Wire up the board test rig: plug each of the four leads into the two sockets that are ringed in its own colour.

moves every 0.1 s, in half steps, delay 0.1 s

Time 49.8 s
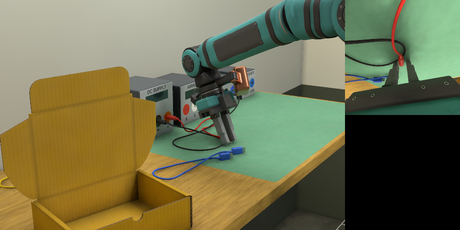C516 R535622595531590471568500574012

hold
hold
R499504502
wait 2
R505502503
R513500507498496499500
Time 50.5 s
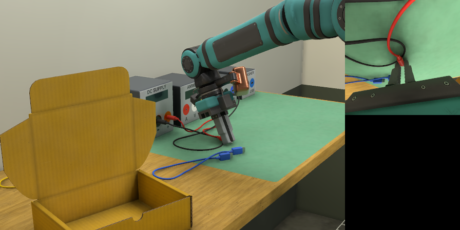C516 R535622595532590471568500574011

R522498510497490497500
R529498514495484495500
R533500516494480492500
R535502515494478492500
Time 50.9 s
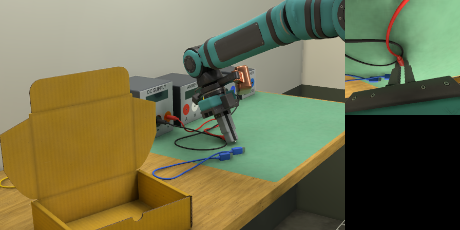C516 R538622596534590472565500576011

R529506513494482494500
R523506512
R514506508499494497500
hold
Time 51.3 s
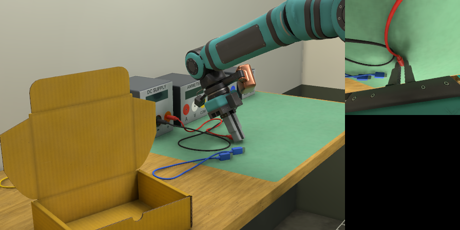C516 R543622598540588473556500583011

hold
hold
R499504502500500500511
hold
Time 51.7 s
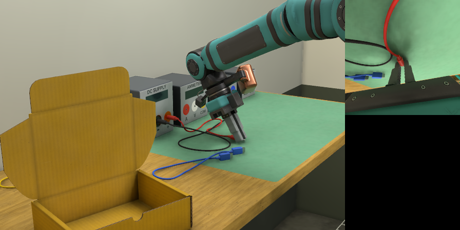C516 R544622598541587473555500583011

hold
hold
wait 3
R495504506
R487504512
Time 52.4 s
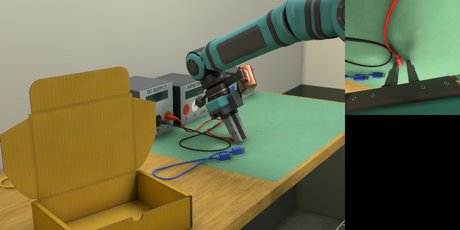C516 R544622598541587473555499583022

R481504515
R481504515
R486504511
hold
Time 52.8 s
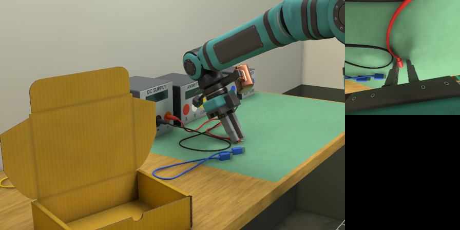C516 R541622600541587473555499583022

hold
hold
hold
R500502504497500501478
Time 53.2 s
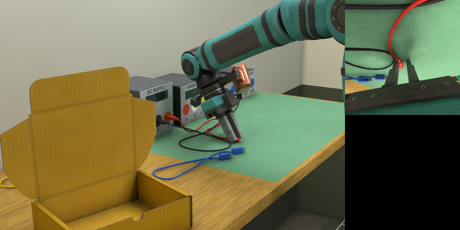C516 R540622600541587473555499583022

hold
hold
R499504502500500500500
hold
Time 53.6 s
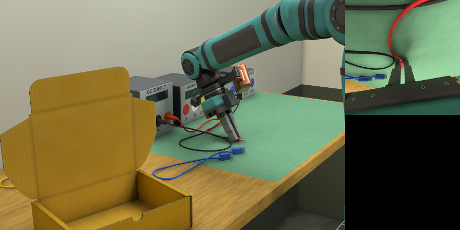C516 R540622600540587473555501583011

hold
hold
R501500503
R501494503
R501480503
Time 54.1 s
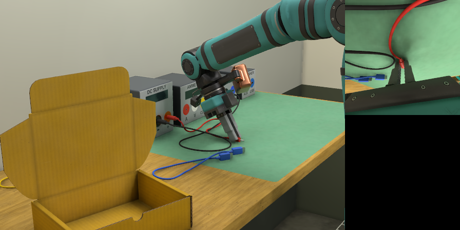C516 R540622600540587473555500583011

R499466506
R493452519502500501500
R488448532504496502500
R486458538504480502500
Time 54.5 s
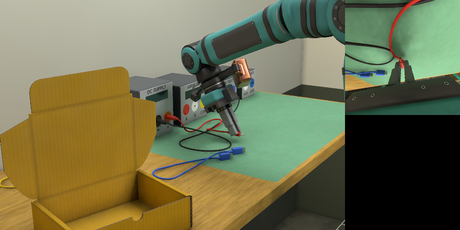C516 R540617601540588473555500583011

R489474535504462502500
R494488528504444500500
R496492526504434500500
R497496525504426498500
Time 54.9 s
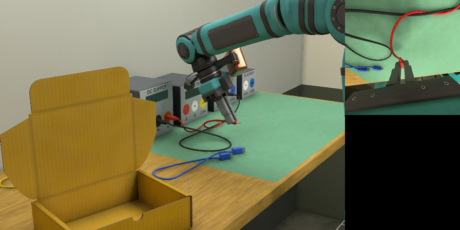C516 R538611606543588482541499591011

R496498526504420498500
R494498527503418497500
R494498526503416498500
R492498529503416496500
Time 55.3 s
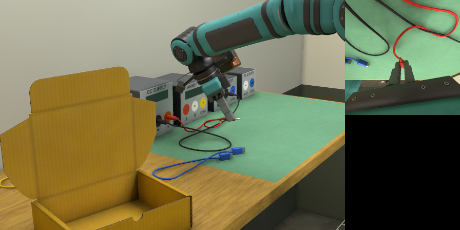C516 R538610610547588504498497600011

R491498527501416497500
R490498527502416498500
R489498527500416498500
R488500526500416498500
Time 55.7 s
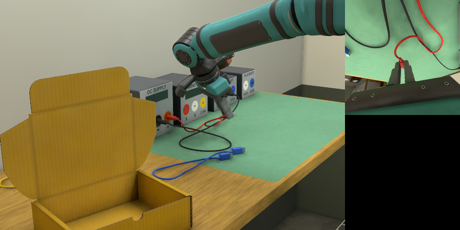C516 R536609614542587526453497588011

R486500528500416498500
R483500527499416498500
R484500526499416497500
R483500523498418499500
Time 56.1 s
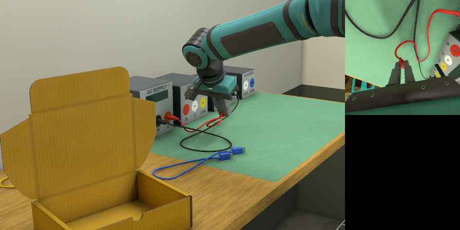C516 R534609618527587542417498556011

R483500522498418499500
R482500521498416499500
R483500519499416499500
R482502516500416500500
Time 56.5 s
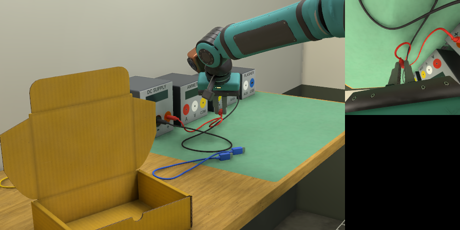C516 R531608621507587549401500513011

R482502517498416501500
R482502514500416500500
R481500514500416500500
R482500513500420502500
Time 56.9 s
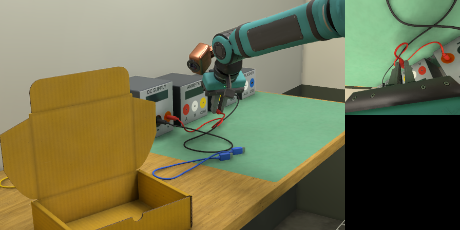C516 R528608623484587546406500466011

R483500515500424502500
R479504523500434502500
R473506530500444500500
R461512546500464500500
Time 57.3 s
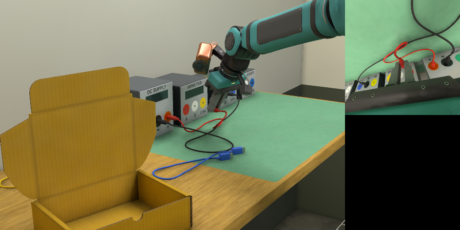C516 R525608625466587535429500430011

R451518555
R449524555
R454524546500498500500
R467518529
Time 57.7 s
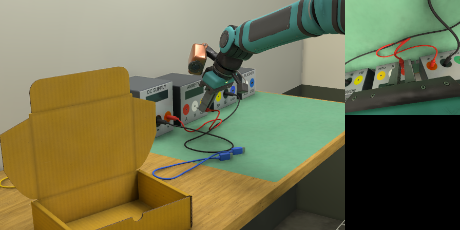C516 R518610633461587529440500420011

R479512517
R491508509
hold
hold
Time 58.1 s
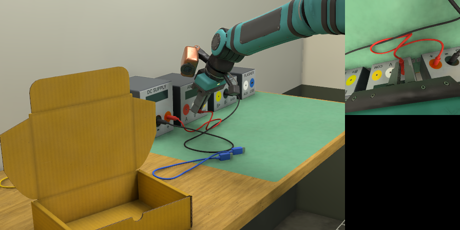C516 R514612636461587529441500419011

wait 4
R498504504
R496506505498498499500
R492506508
R492506508
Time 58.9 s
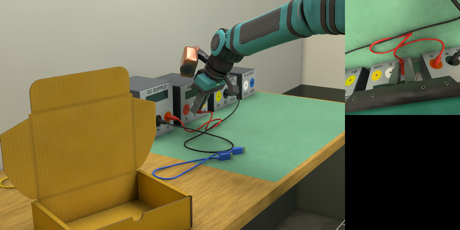C516 R513612637461587529441500419011

R491504509
R491502509
R491502511
R489504510
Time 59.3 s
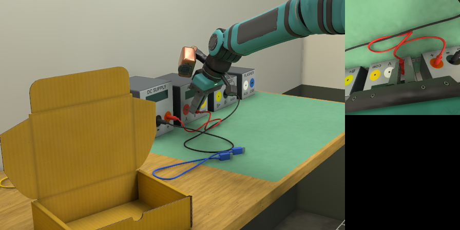C516 R512612638461587528441500419011

R489504510
R489506510
R488506512
R488506512
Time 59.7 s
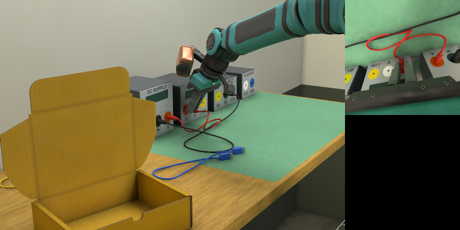C516 R511612639461588528441500419011

R487506514502500501500
R485506515503500503500
R482506516
R482504516
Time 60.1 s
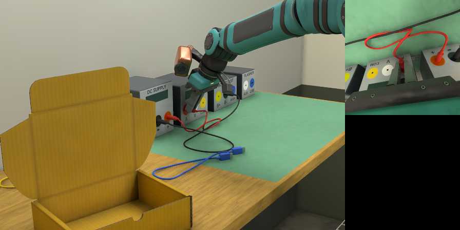C516 R509612640461587528442500419011

R484504515503502503500
hold
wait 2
R494506508503500503500
R504506502502500501500
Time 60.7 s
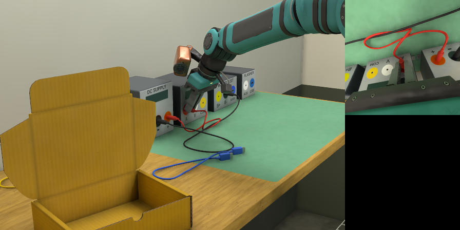C516 R509612640461588528441500419011

R504506500
hold
hold
hold
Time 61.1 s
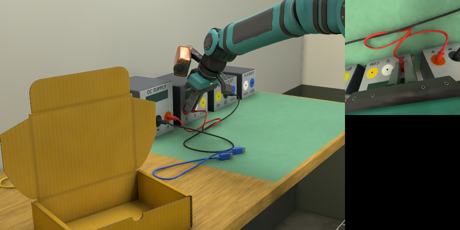C516 R509612640461587529441500419011

R502506501498500499517
hold
hold
hold
R501502503
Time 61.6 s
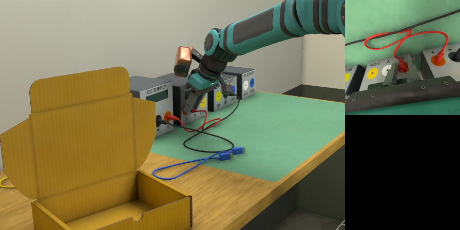C516 R510612640461588529441500419028

R502498501
R508488497
R515472491
R526456474
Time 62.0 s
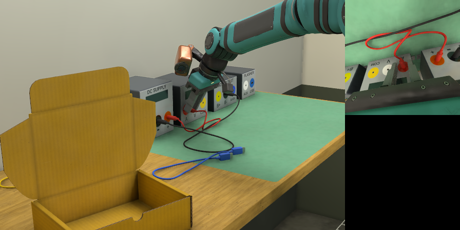C516 R510611639461588529441500419028

R538444449
R542448429499514502500
R538466423498534505500
R533486427494558508500
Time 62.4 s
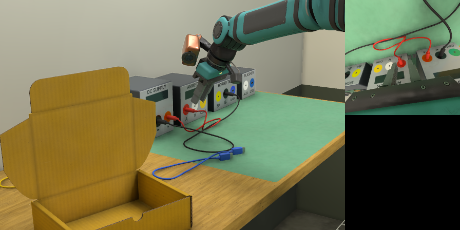C516 R516602630462587530438500421028

R527500433494572511500
R526508437492580512500
R524512438495584513500
R525514437496586514500
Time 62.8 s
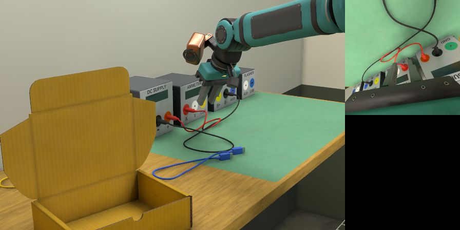C516 R521601619471587540413493452028

R525516437499588514500
R527516435501588514500
R528520436502588514500
R526520436504588516500
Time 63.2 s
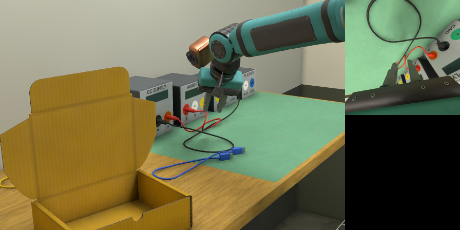C516 R525603608486585551401485498028

R526520437505586515500
R527520436508586514500
R528522436509588513500
R528524435509588511500
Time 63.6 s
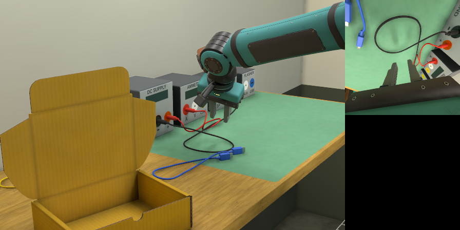C516 R529606597505583555413477544028

R528524434510588510500
R527526431509582508500
R526526428509576505500
R525528430506562502500
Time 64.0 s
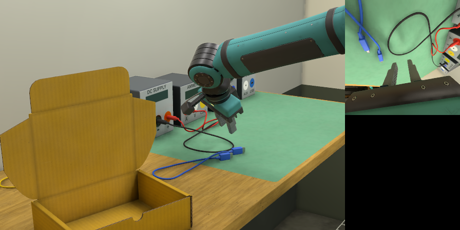C516 R534610585527581553444468577028

R523526435504544501500
R516522449500528500500
R510516464
R504512482
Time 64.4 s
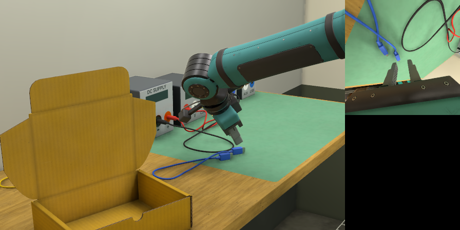C516 R537613575538579547465465587028

hold
hold
hold
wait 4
R505512502500502500492
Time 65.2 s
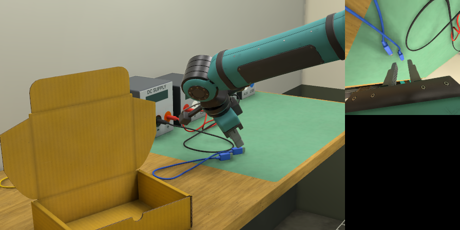C516 R537614573539580546466466588028

R512520503
R516528503
R514530504500502500500
R508530506
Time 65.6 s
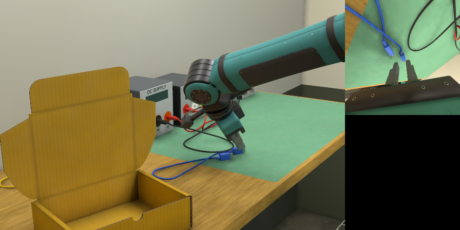C516 R539616573539580546467466588020

R503526508500502500500
R499518513
R495512517
R494514524
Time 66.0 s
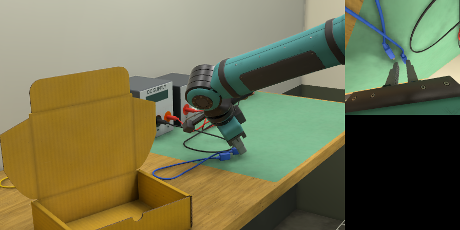C516 R540619574540579546468465588020

R494518524
hold
hold
hold
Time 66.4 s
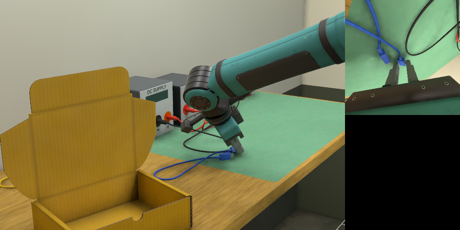C516 R539621577540579546468465588020

hold
R499504502498500499497
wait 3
R500504504498500499500
R500504504494500500500
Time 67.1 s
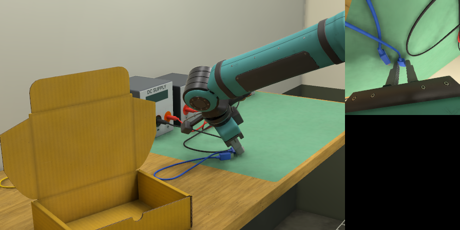C516 R539621577540580545468466588019

R500506504484500496500
R498506504473500491500
R499506504466500488500
R499506504460500486500
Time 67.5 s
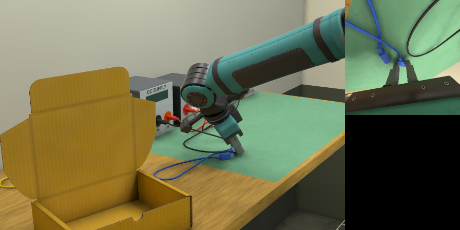C516 R539621577543582538467475591019

R499506504462500487500
R500508504469500489500
R500510504478500492500
R500514504
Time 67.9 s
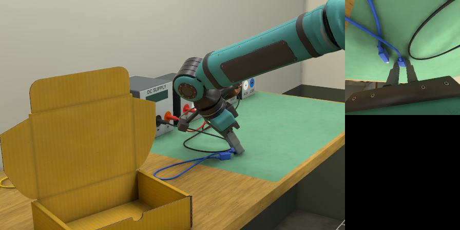C516 R539621577549585521466496594019

R500516504
hold
R500508502500500500497
hold
hold
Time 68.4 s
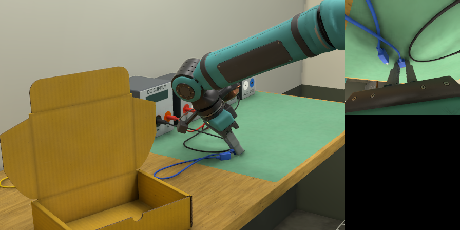C516 R539622577550585518466500594016

hold
hold
R500508502500500500492
R500506502500500500492
R499506504500500500492
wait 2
R501502504
R501496504
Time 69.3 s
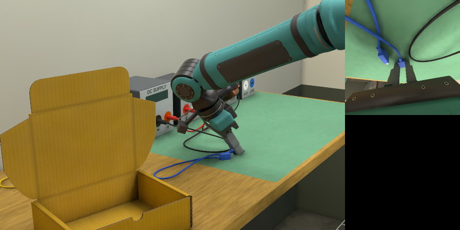C516 R539622577550585518466500594016

R503480504
R507460507
R528440526502500502500
R553428549505498503500
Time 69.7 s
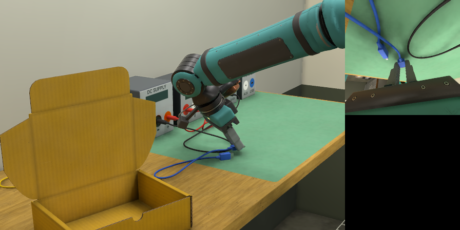C516 R539618578550585518466500594016

R580424574509488505500
R598428593511474505500
R609432603510456501500
R613438611506442496500
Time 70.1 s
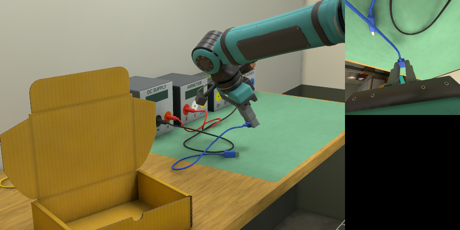C516 R552606589545586525459495591016

R614444616502432494500
R612450621499424492500
R605458626497422493500
R597464628496420494500
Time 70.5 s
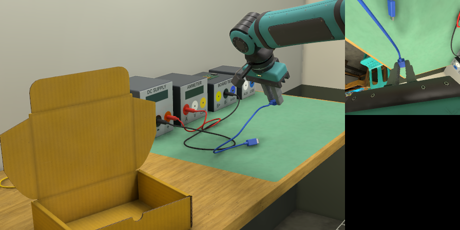C516 R570597608535585540428497569016

R590470635498420495500
R583478639497422496500
R576484647499422497500
R570492652501422498500
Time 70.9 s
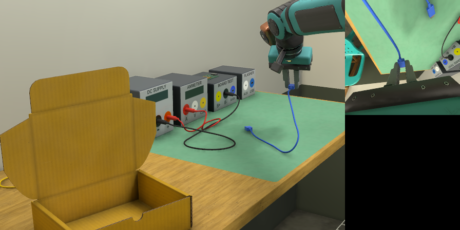C516 R584592629516586549405500532016

R561498655503422500500
R553504656503422500500
R540510658502422499500
R527516659502420499500
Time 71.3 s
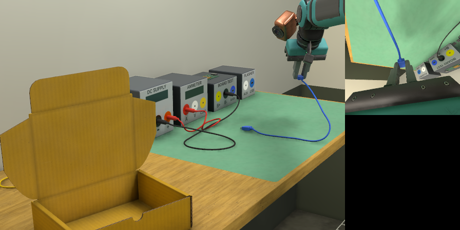C516 R594591653494586551401500488016

R511524659502418499500
R498532658502420500500
R479542657504424500500
R462550656504430500500
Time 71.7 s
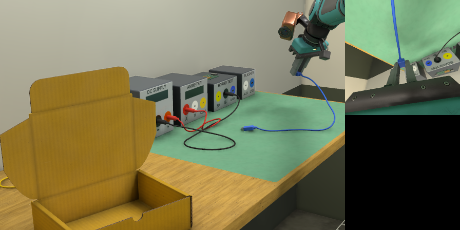C516 R596594679473586544416500446016

R448556651502442500500
R437560648500456500500
R431562638499472502500
R426560624497484501500
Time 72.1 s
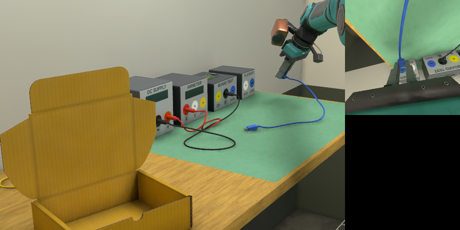C516 R587602703460586533437501422016

R432552599
R440542574
R456532548
R472520527
